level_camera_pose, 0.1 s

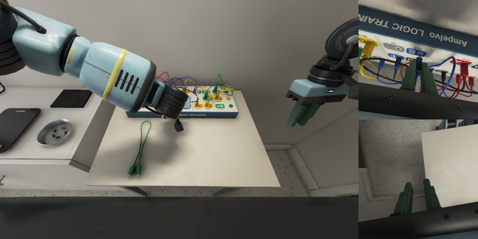R 350 304 216, 4 96 -29, -100 1 -9, 22. L -18 384 372, 1 72 70, -100 0 1, 11. Base. Head 0 54. Camera 1263, 0 81 59, 100 0 0
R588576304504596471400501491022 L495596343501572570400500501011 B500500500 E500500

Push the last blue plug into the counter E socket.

L495596343501572569400500501000
